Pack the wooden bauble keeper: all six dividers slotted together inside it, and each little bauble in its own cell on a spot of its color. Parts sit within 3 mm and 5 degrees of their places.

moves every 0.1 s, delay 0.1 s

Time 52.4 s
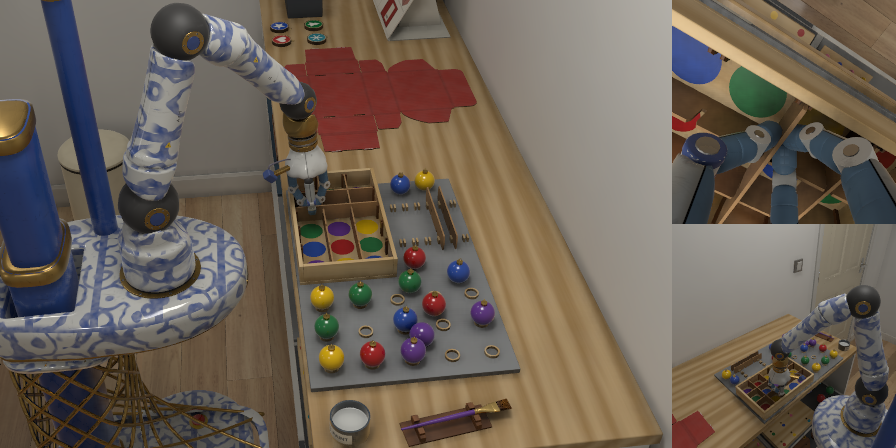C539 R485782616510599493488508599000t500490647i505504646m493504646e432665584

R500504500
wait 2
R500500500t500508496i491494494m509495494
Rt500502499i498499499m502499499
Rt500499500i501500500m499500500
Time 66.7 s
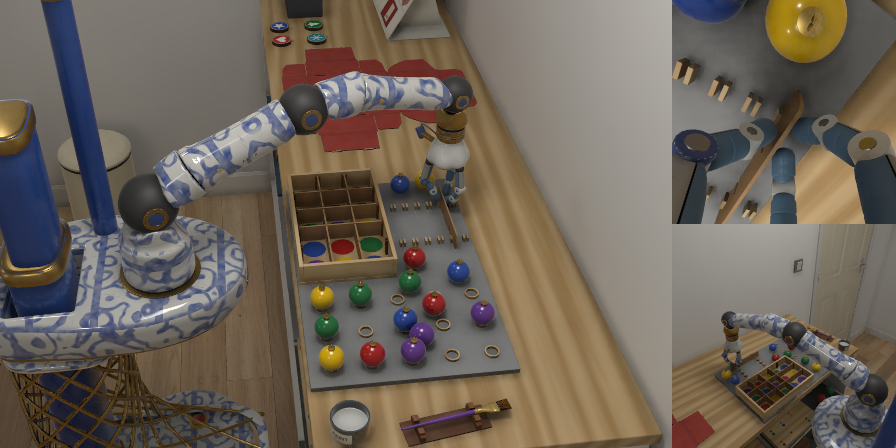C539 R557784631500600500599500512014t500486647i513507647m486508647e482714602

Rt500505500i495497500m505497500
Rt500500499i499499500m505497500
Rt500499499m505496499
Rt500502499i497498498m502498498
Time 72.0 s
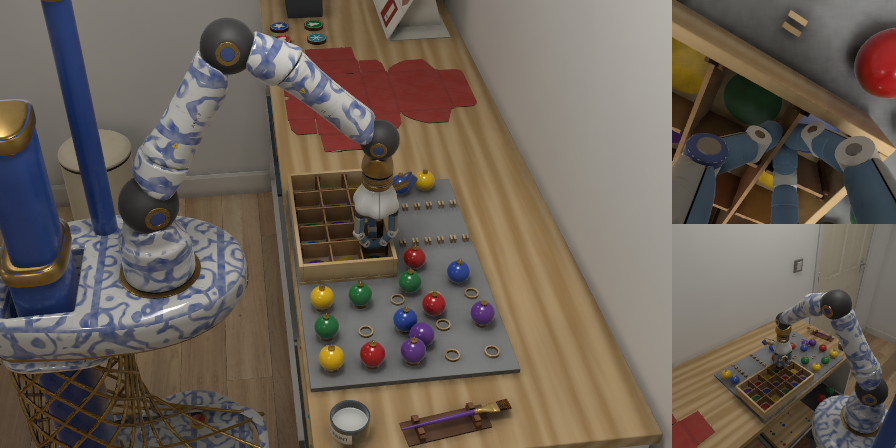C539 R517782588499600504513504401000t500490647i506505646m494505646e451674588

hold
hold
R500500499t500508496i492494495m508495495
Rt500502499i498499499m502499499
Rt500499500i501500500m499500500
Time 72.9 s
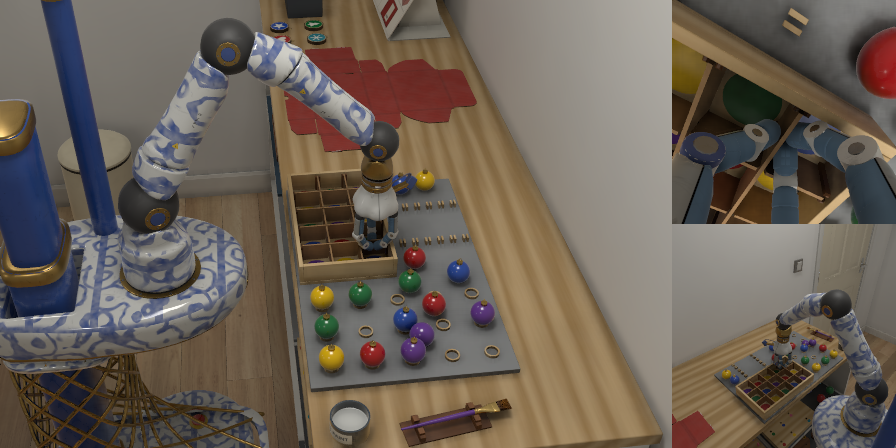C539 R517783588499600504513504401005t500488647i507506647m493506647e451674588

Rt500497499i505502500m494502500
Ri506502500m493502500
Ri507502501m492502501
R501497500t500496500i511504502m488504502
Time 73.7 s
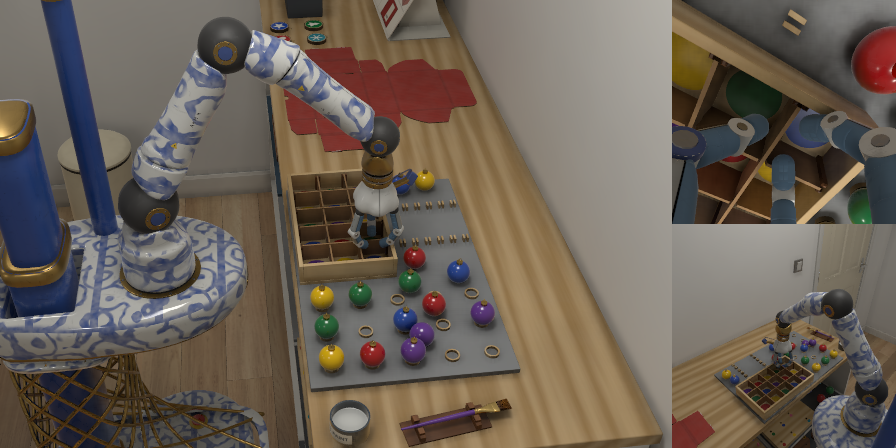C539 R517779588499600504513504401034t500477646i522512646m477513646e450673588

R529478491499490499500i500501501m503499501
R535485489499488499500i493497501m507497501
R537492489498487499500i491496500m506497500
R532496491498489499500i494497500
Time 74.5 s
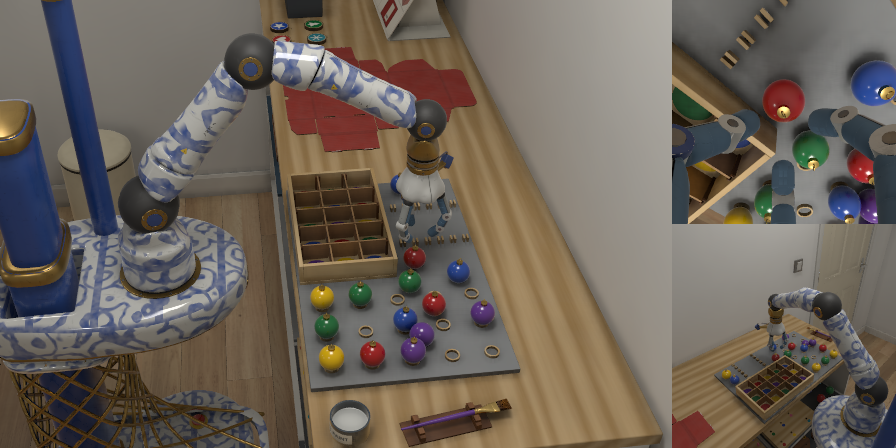C539 R538769581500600500538500407041t500472646i525514647m475514646e462680586

hold
hold
Rt500494502i505503502m495503502
Rt500477505i520512505m480512505
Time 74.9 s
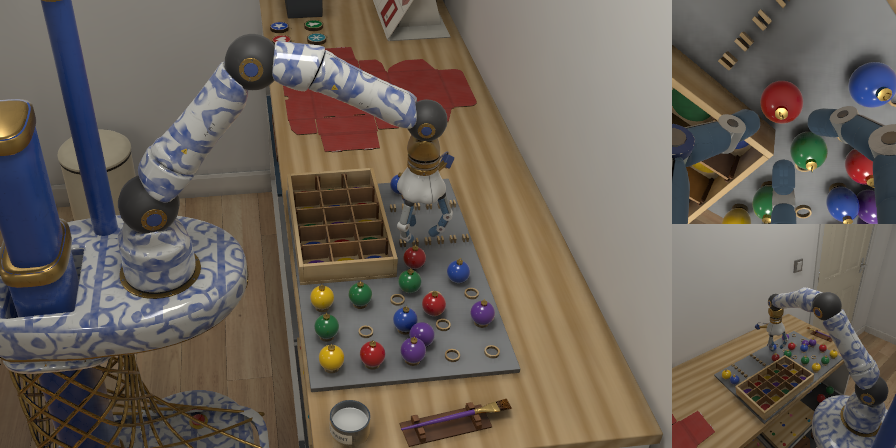C539 R538769581500600500538500407041t500472646i525514647m475514646e462680586

Rt500461504i535521503m465521503
Rt500455498i540523498m460523498
Rt500470496i529517495m471517495
Rt500482495
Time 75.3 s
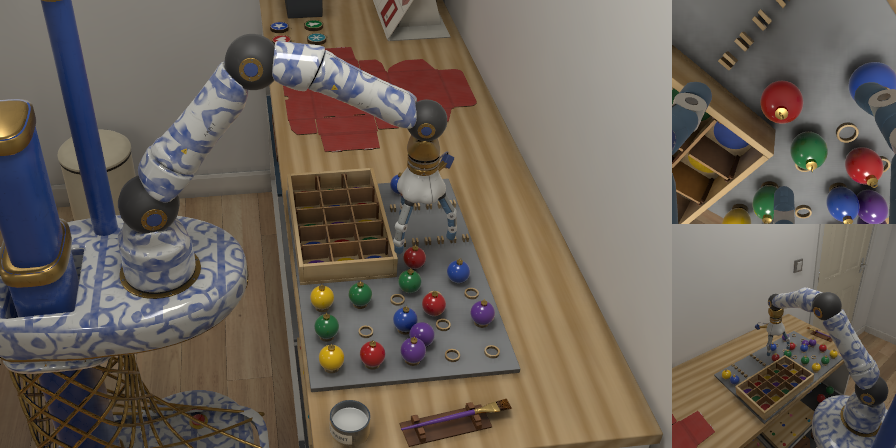C539 R538769581500600500538500407126t500428650i561535650m439535650e462680586

Rt500492498
hold
Rt500499500
Rt500505500i499499499m502499499
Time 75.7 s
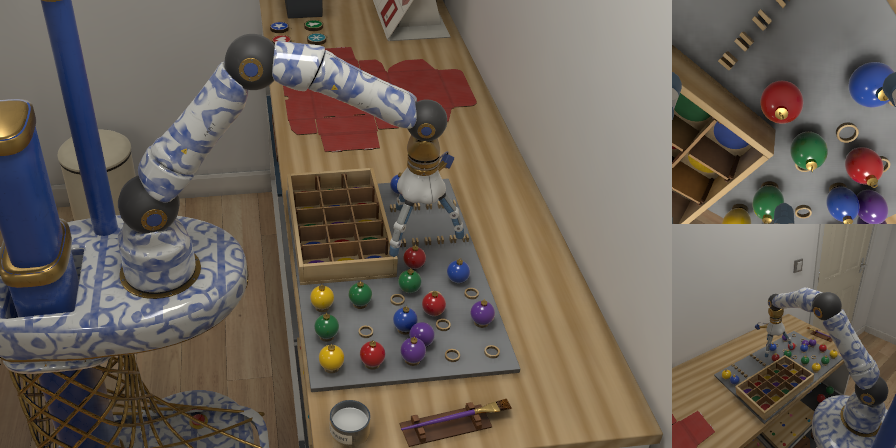C539 R538769581500600500538500407142t500416647i571541647m429541647e462680586

Rt500505501i491495503m509495503
Rt500526507i482490505m518490505
Rt500526507i482490505m518490505
Rt500526505i482490503m518490503
Rt500522502i482490502m518489502
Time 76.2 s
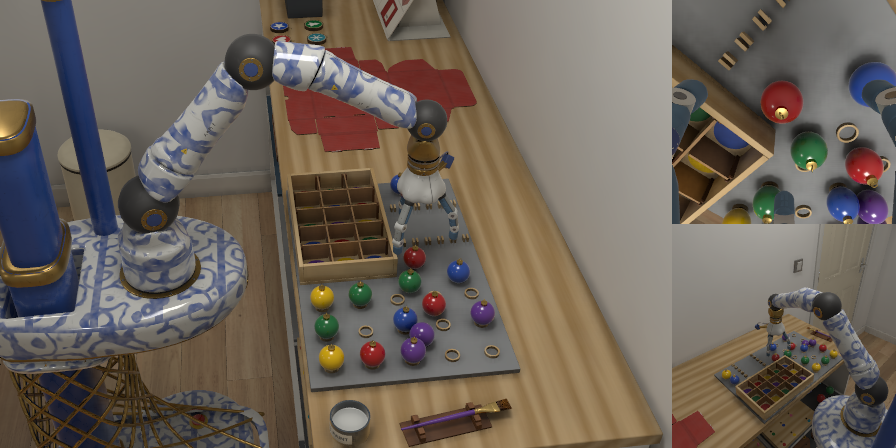C539 R538769581500600500538500407112t500438653i556533651m444533651e462680586

Rt500516500i482490500m518489500
Rt500513499i482490499m518490499
Rt500509498i484490498m516491498
Rt500510497i487492497m513493497
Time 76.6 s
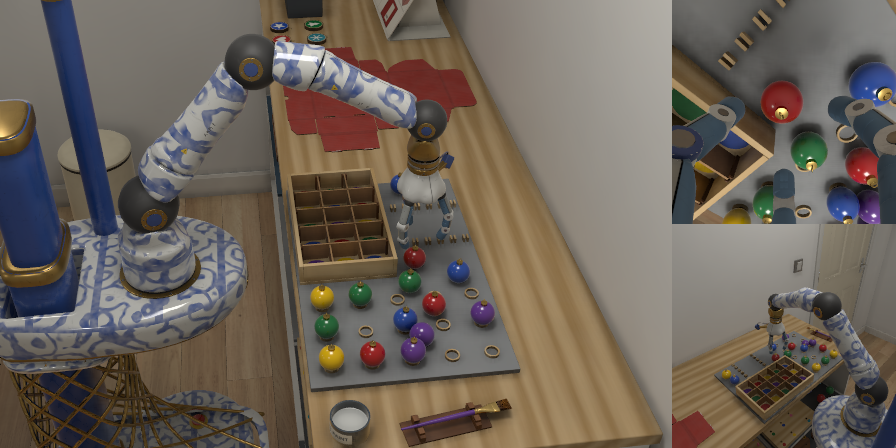C539 R538769581500600500538500407065t500460654i536521652m465520652e462680586

Rt500510496i491494497m509494497
Rt500509495i494496496m506496496
Rt500508495i496498497m504497497
R500501500t500494497i508505498m492505498
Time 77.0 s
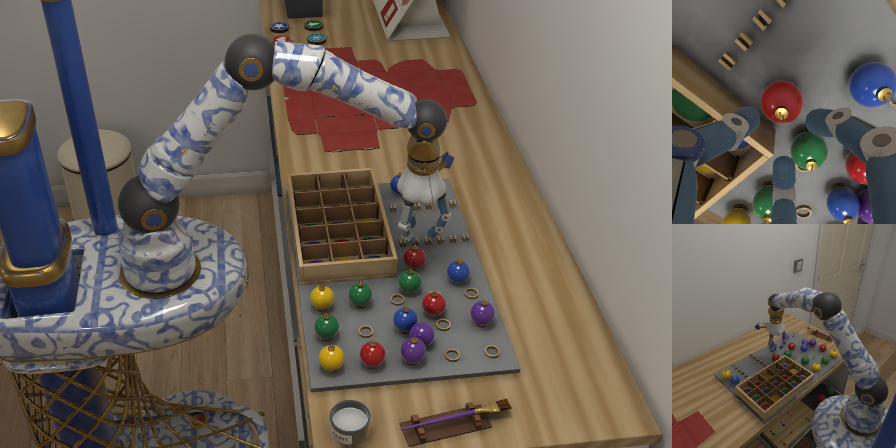C539 R538769581500600500538500407036t500473649i522513648m478513648e462680586

R499506500t500488491i510506490m489506490
R497512500t500492489i506503486m494504486
R498514500t500499488i501501488m499501488
R499512500t500506493i496498494m504498494
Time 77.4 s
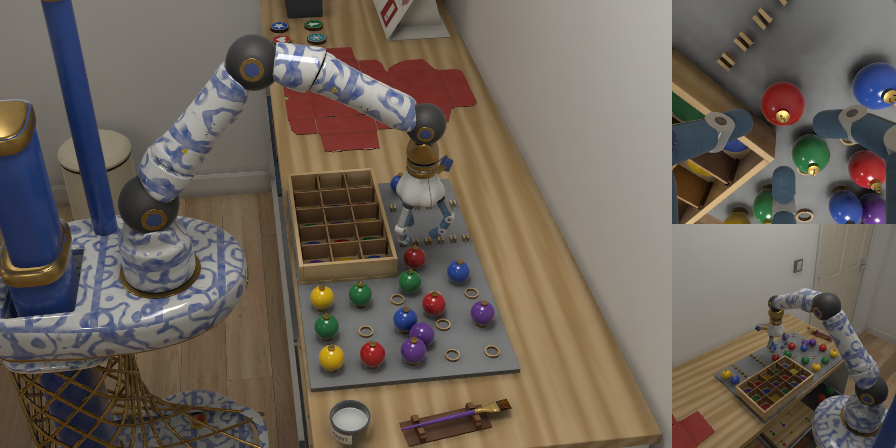C539 R538772581500600500538500407049t500466640i527516639m473516639e462681586

R500507500t500505496i498499498m502499498
Ri497498499m503498499
R500500500t500501502i494497497m506497497
Rt500493504i499499500m501499500
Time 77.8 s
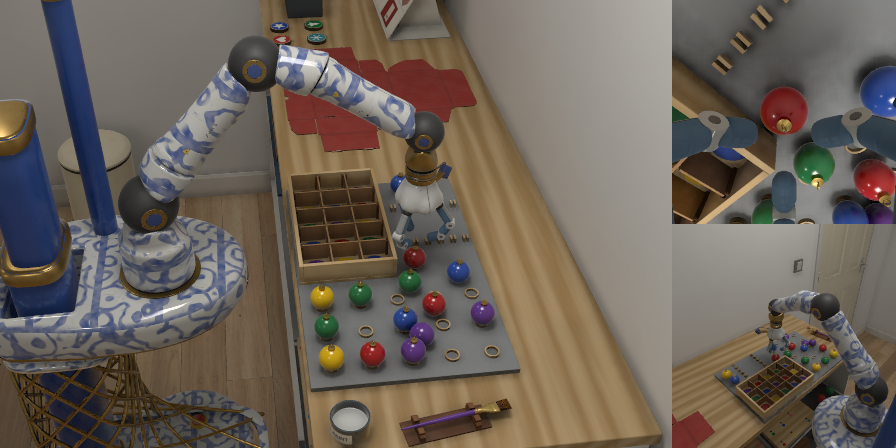C539 R538775581500600500538500407041t500472633i525514633m475515633e463681586

Rt500501499
R500500500t500505497i500500501m500500501
R500505500t500509497i496498501m504498501
R500510500i496498500
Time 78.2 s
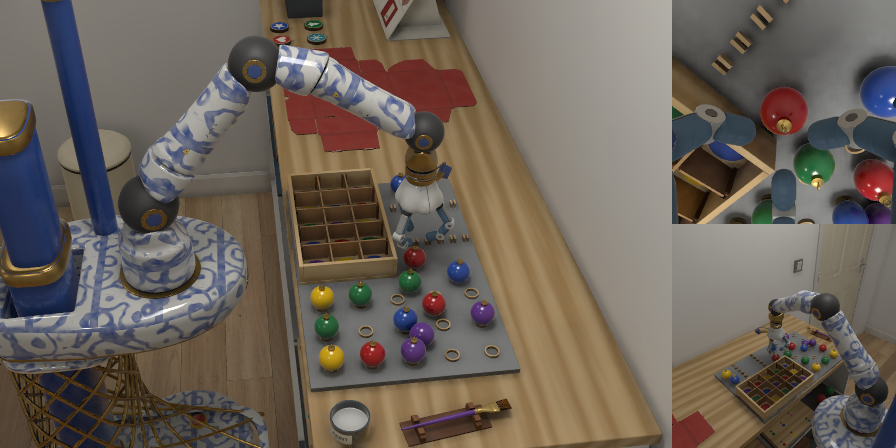C539 R538775581500600500538500407038t500472633i523513632m477513632e463681586

R500512499t500504500i496498500m504498500
R500513499t500503500i495497500m505497500
R500511500t500503500m505497500
R500509501t500503500i496497500
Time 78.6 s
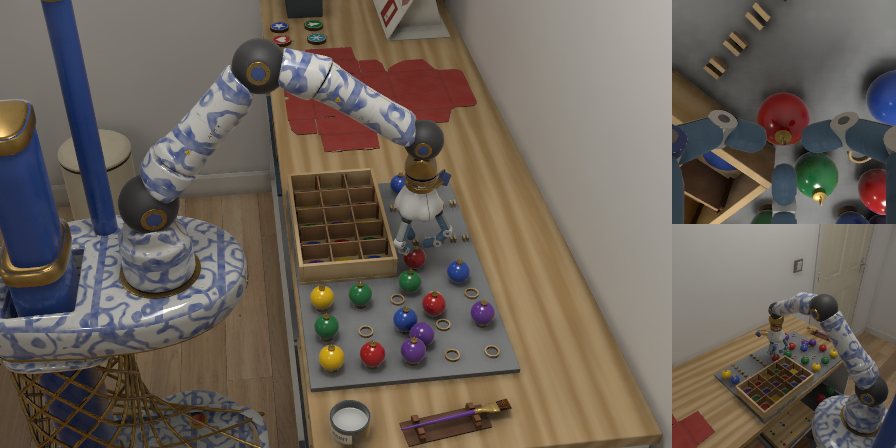C539 R538780581500600500538500407026t500479633i518511633m482511633e465683587

R499506500t500504500i495497500m505497500
Rt500504500m505497500
Rt500504500i495497500m505497500
Rt500504500i495497500m505497500
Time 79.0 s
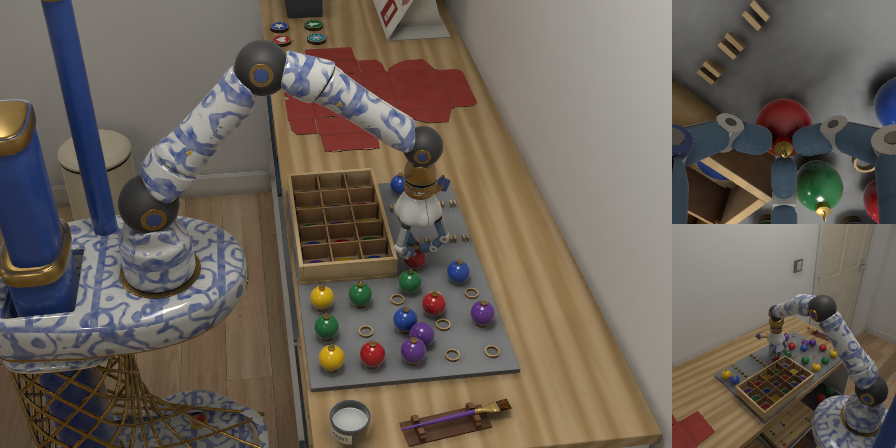C539 R538783581500600500538500407015t500483633i513507633m488507633e465684587

Rt500504500i495497500m505497500
Rt500502500i495497500m505497500
Rt500501499i498499498m502499498
Rt500503496i495498495m504497495
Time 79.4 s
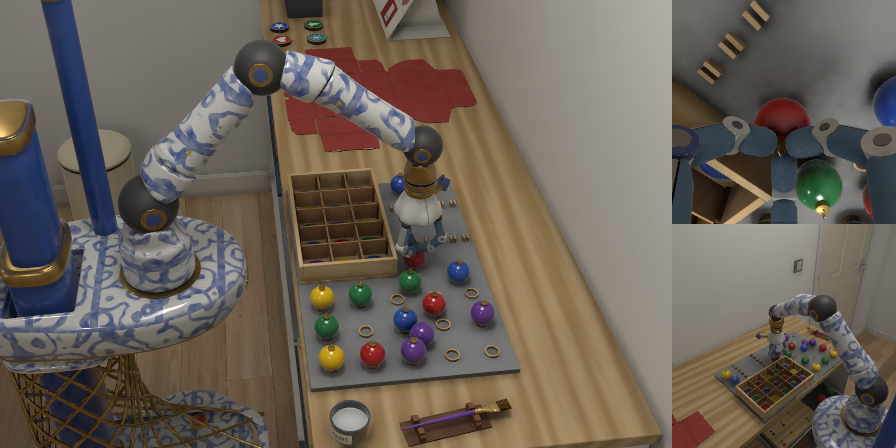C539 R538782581500600500538500407007t500486634i509505634m492505634e465683587

R500500500
R500491501t500503498i496498497
R498480501i496497497m505497497
R492471503t500504498i495497496m506497496
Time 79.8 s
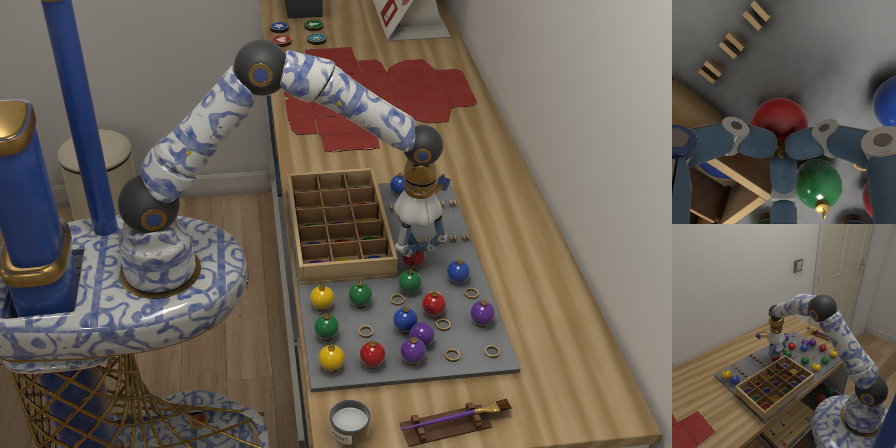C539 R538781581500600500538500407007t500486632i509505632m491505632e465683587

R485465505t500505498i494497496
R474467509t500505497i493496495m507496495
R464474513499499501500
R455485516
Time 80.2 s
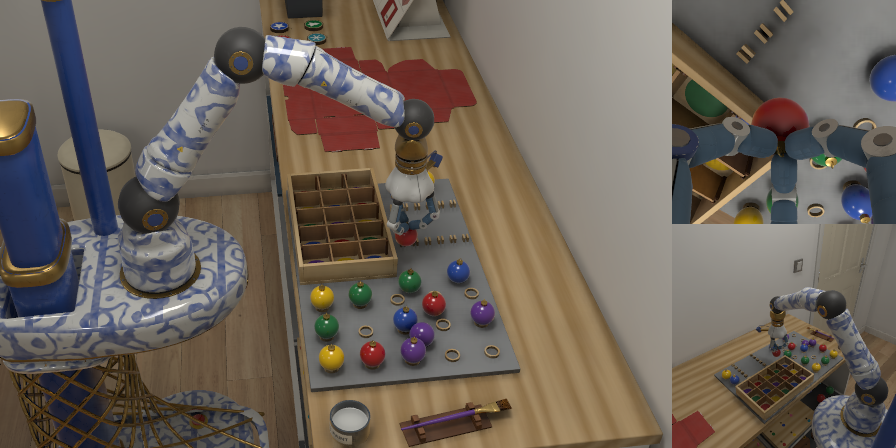C539 R533769583501600500538500407007t500486632i509505632m492505633e455676586

R451494517
R451499517
R455502516
R466505512
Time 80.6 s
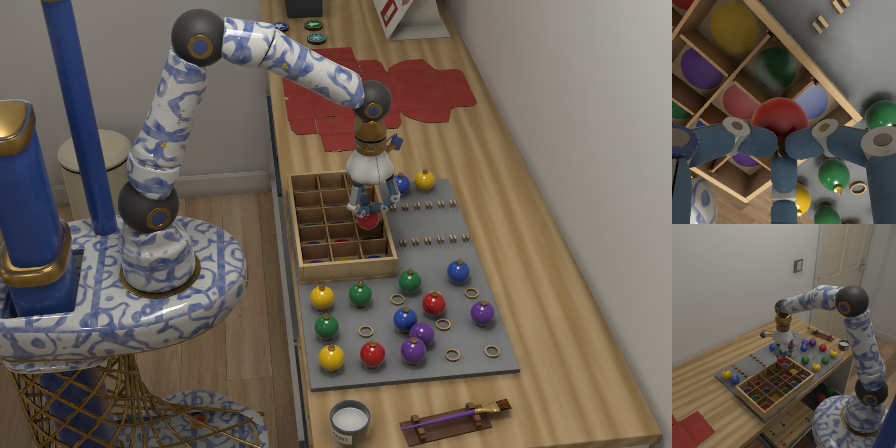C539 R512764590501600499538499408007t500486632i509505632m492505633e438667584

R479507507
R490506503
R496502501
hold
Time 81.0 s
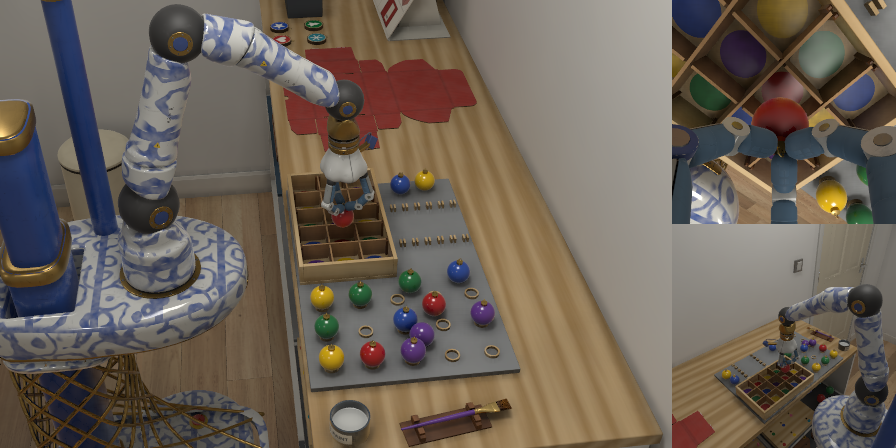C539 R501767594500600499538499408007t500486632i509505632m492505633e432665582

hold
R502506499498500500500
R502513499
R501519499498500500500
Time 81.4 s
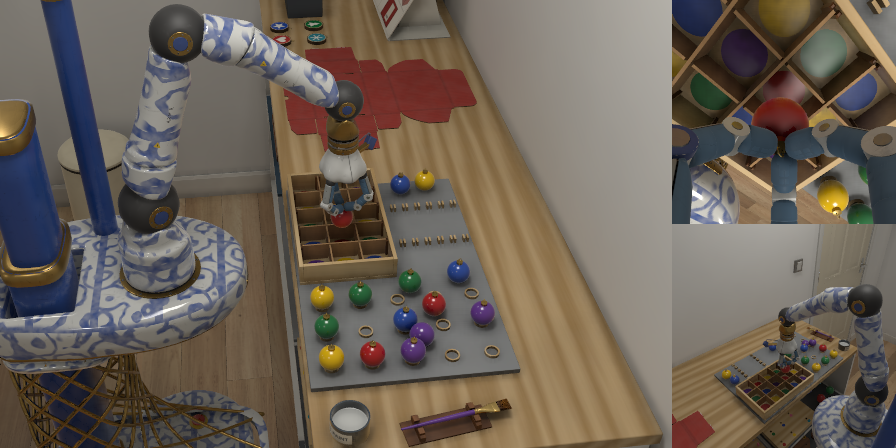C539 R501768594500600498538498408007t500486632i509505632m492505633e432665582

R500521499
R500521499
R500517500
R500512500
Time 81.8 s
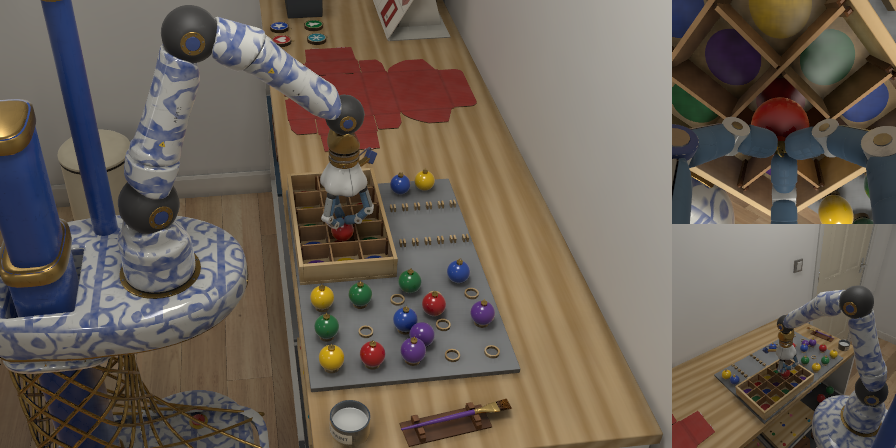C539 R502776594500600496538497408007t500486632i509505632m492505633e437667585

R500508500
hold
R500501500
hold
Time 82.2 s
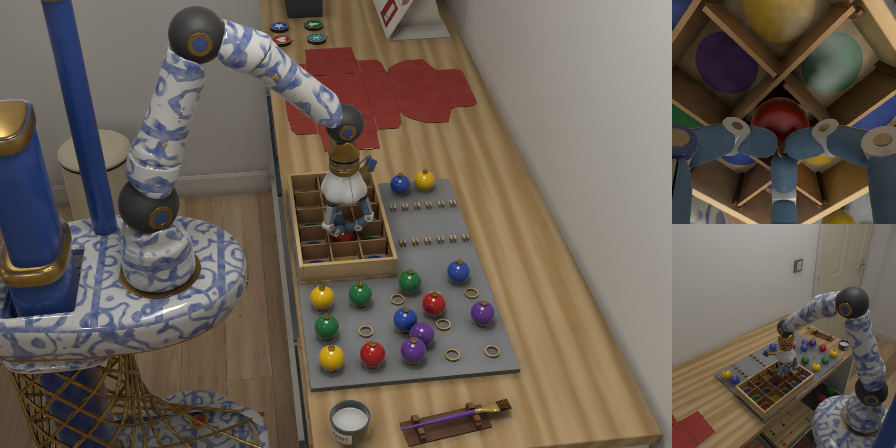C539 R502780594500600497538497408007t500486632i509505632m492505633e439668586

hold
R500500500t500504498i495497496m505496496
Rt500501500i498499499m502499499
Rt500499500i501500500m499500500
Rt500498500i501501500m499501500
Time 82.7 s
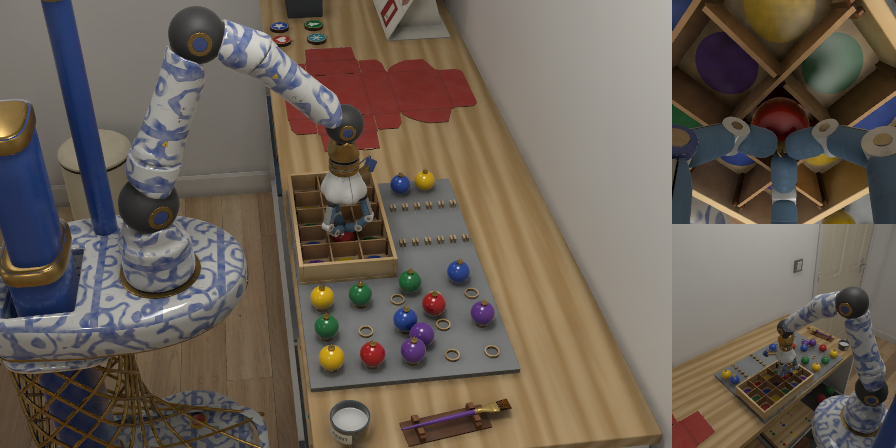C539 R502780594500600497538497408007t500486633i509505633m492505633e439668586

Rt500498500i502501500m498501500
Rt500497500i503501500m497502500
Rt500494500i507504500m492505500
Rt500496500m493504500
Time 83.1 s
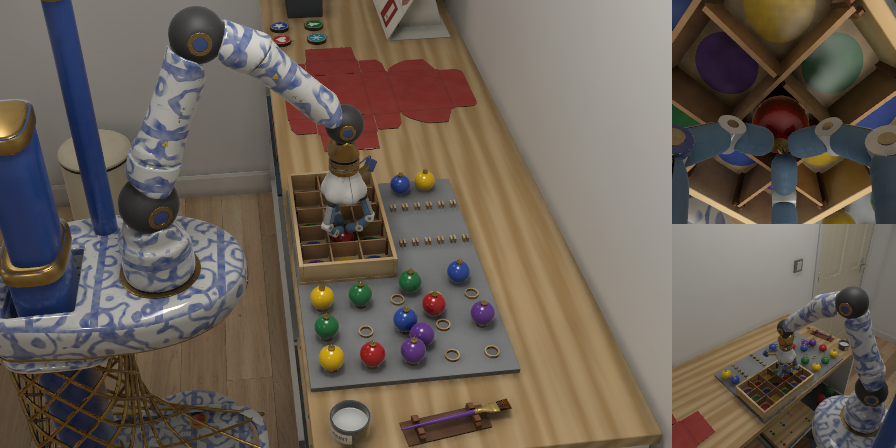C539 R502780594500600497538497408013t500483633i511506633m489506633e439668586

Rt500498500
R500499500
R503493504t500495500i506504500m494503500
R507486511t500493500i507504500m493504500
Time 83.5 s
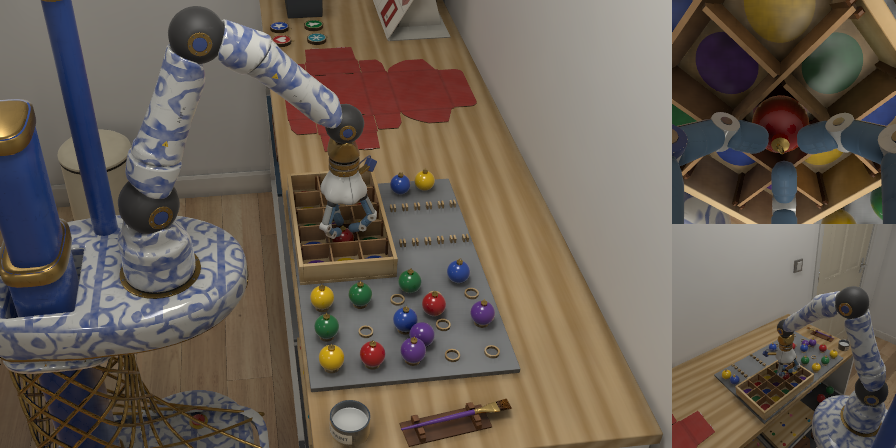C539 R502780594500600497538497408024t500479633i517509633m483510633e439668586

R515485524t500494500
R522487536
R527493542501500500500
R529496544
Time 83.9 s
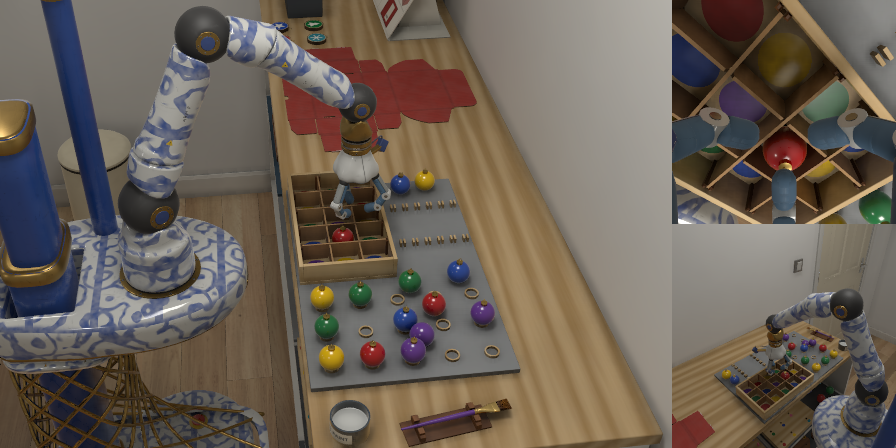C539 R508774603500600496538497408038t500473633i523513633m477513633e441669590

R529499546501500500500
R529501546
R529501544502500500500
R528502543
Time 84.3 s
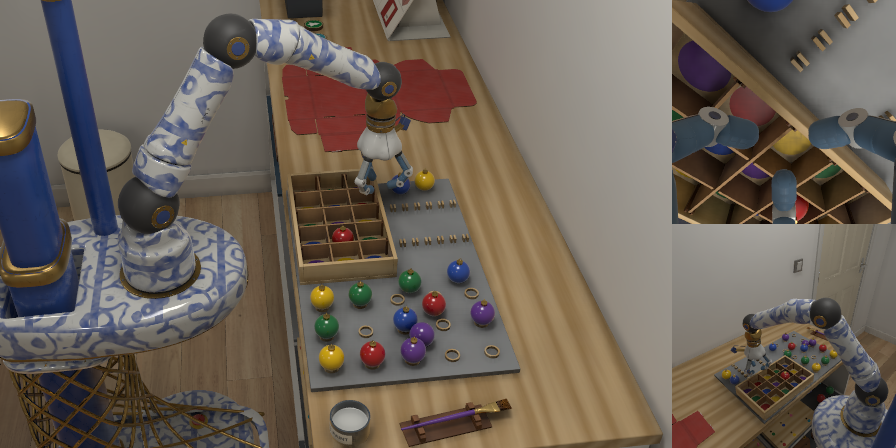C539 R522773625499600497538498408038t500473633i523513633m476514633e451678600

R526503540
R523504536501500499500
R517504526
R511505517
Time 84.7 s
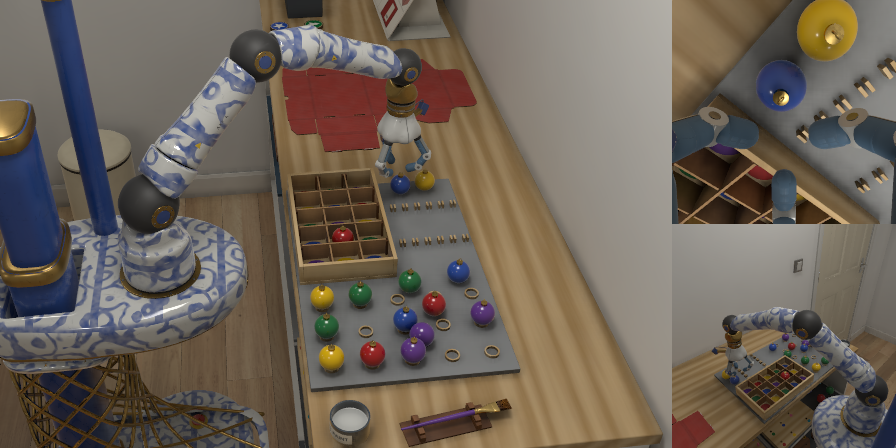C539 R531774639499600498538499408039t500473633i523513633m476514633e461690609

R505503508
R502501502
hold
hold
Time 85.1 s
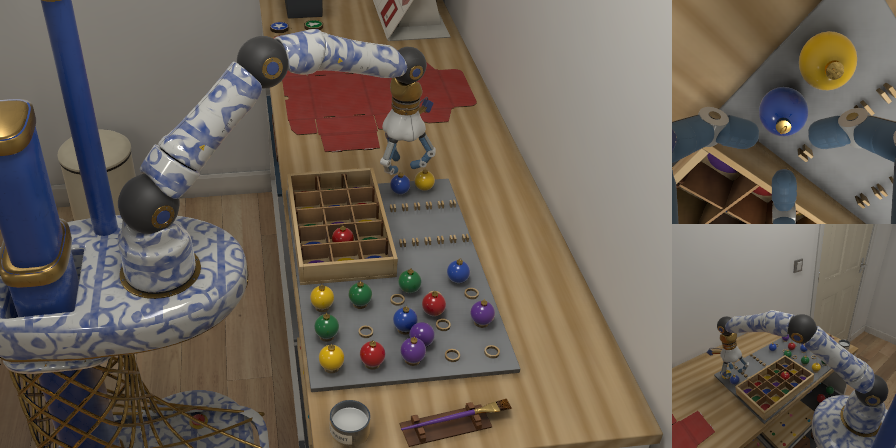C539 R535776644500600499538499408039t500473633i523513633m476514633e464694611

R500505500501500500500t500505500i497499500m503498500
R499509500t500507500i495498500m505497500
R500512500501500499500
R500512500t500504500i496497500m505497500
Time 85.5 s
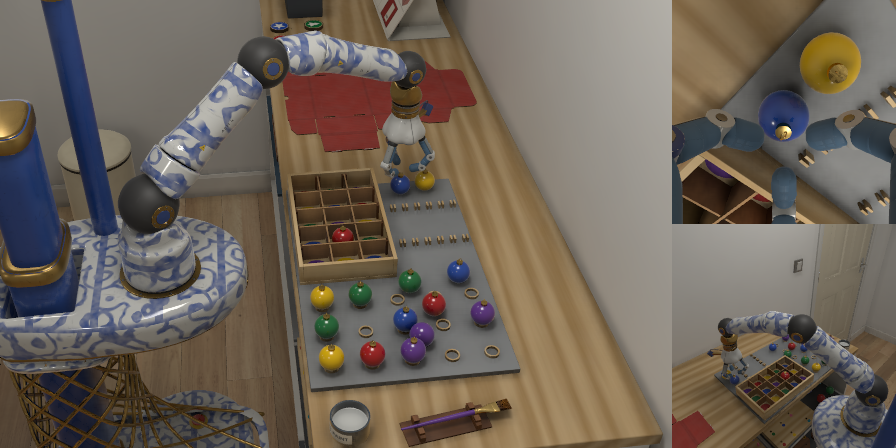C539 R535778644500600500538500408033t500477633i521512633m478512633e464694611

R500510500i496497500m505497500
R499508499t500502500i496497500m505497500
R500505499t500503500i495498500m505497500
R500501500t500504500i495498500m505497500
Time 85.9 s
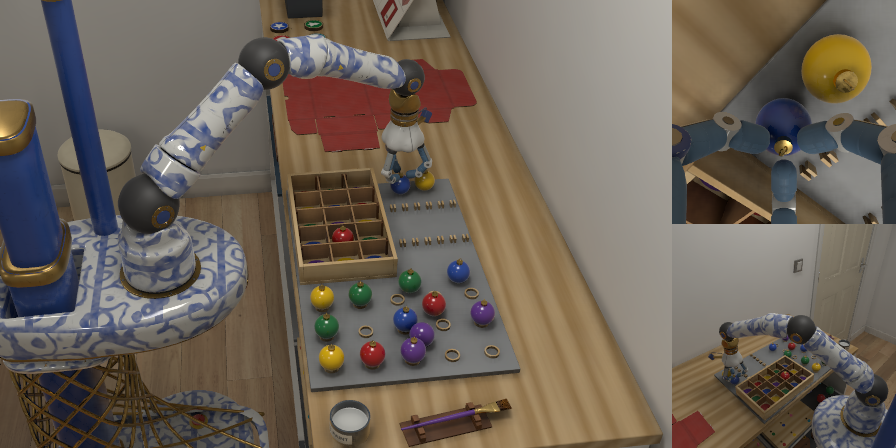C539 R534782644500600500538500408021t500481633i516509633m485509633e464695612

Rt500504500i495497500m505497500
Rt500504500i496497500m505497500
Rt500504500i496497500m505497500
Rt500505500i495497500m505497500
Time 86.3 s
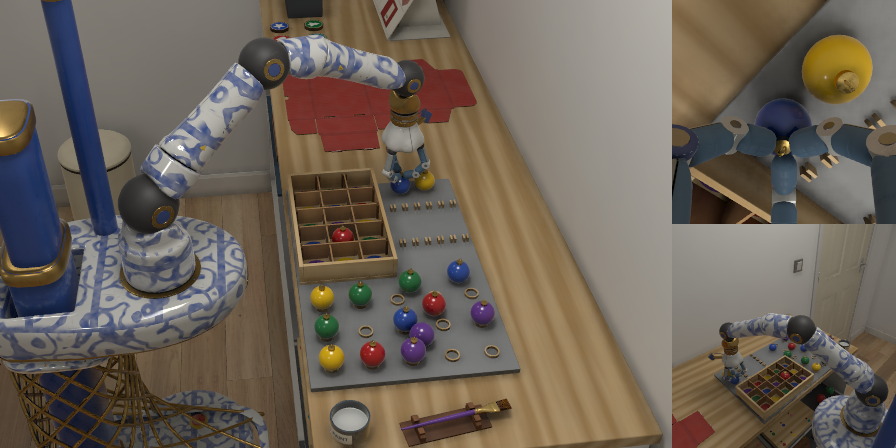C539 R535782644501600500538500408011t500485633i511506633m490506633e464695612

Rt500501499i498499499m501499499
Rt500502497i496498496m504498496
R500500500t500503496i495497495m505497495
R499492500
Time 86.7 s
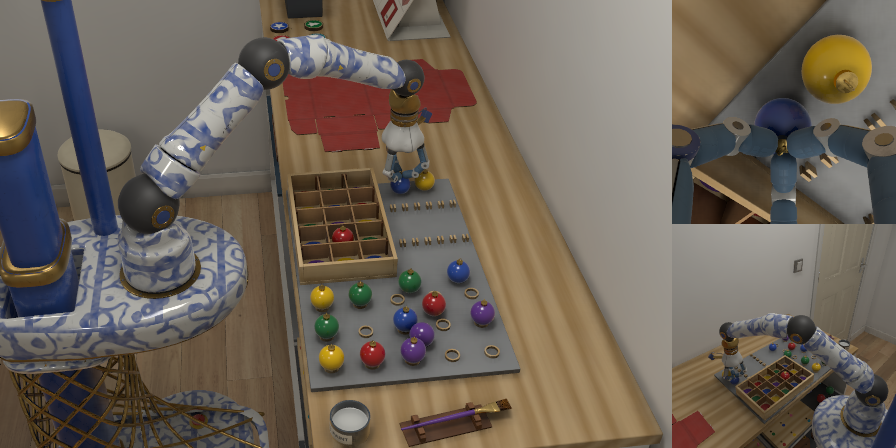C539 R535782644501600500538500408007t500486633i510506633m492505633e464695612

R498483499
R495474496t500504498i495497496m505497496
R489469493i494496495m506497495
R480469489t500505497i493496495m507496495
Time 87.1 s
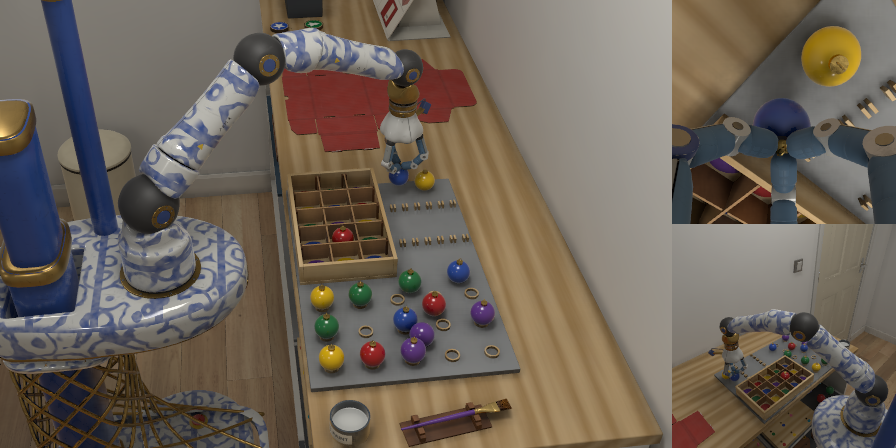C539 R533774643501600500538500408007t500486632i510505633m492505632e462692610

R472474485
R465482481499500501500
R460489479
R458495477
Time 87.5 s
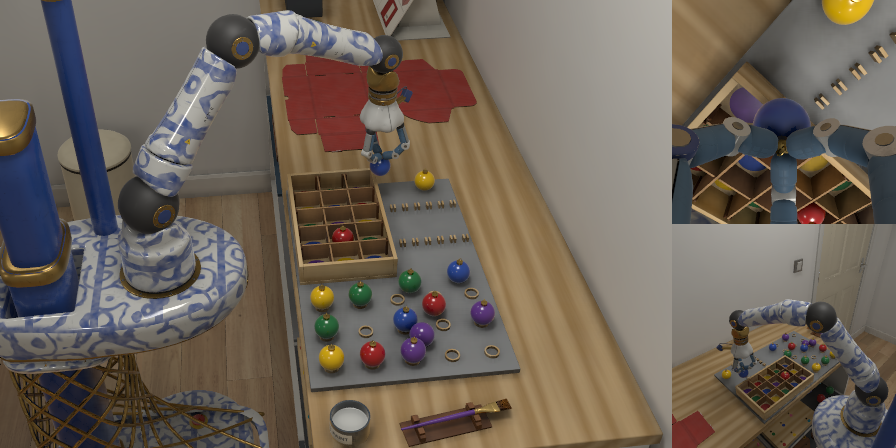C539 R522765638501600500538500408007t500486632i510505633m492505632e451680604

R457499477
R461502478
R465504481499500501500
R475505486
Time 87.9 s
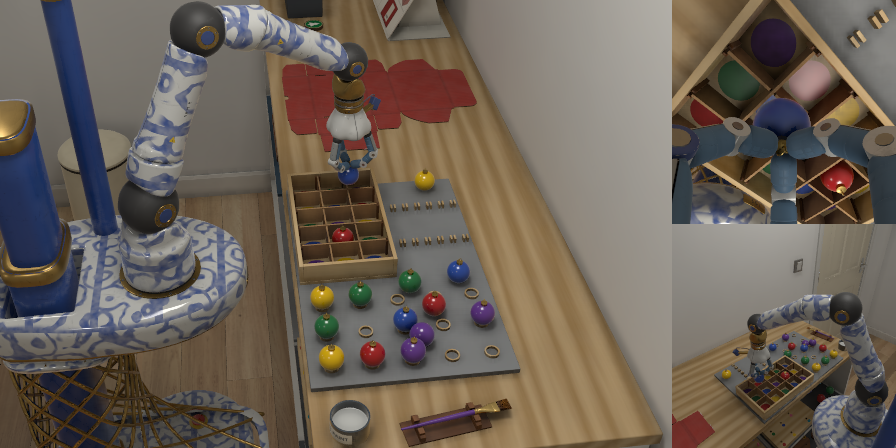C539 R503765627501600500538500408007t500486632i510505633m492505632e438670595

R485505492499500501500
R494504497
hold
hold
